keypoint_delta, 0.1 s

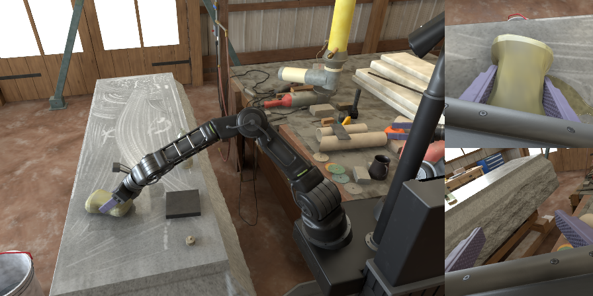R 689 690 1148, -83 24 50, 53 10 84, 110. L -411 795 854, -71 69 13, 19 2 98, 66. Camera 1052, -1 56 83, 100 1 0

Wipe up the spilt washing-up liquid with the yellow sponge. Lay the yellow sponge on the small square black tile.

R500500500500500500500500500 L509501544500499496502500505
